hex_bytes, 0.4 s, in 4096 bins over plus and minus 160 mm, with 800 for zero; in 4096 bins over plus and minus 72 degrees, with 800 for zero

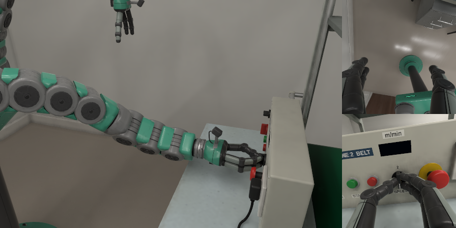R 241 472 668, 95 0 -31, -31 7 -95, 2, tips 0 -9 145, 12 9 146, -12 10 146. L -181 221 1135, 0 100 0, -14 0 -99, 126, tips 0 75 145, 12 -74 147, -12 -74 147. Camera 1317, 0 45 90, 100 0 0

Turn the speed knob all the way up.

8087FC67B800800800F1780072585A8008AD8448008B983C8007FF800800800800000800800800800800800800800800
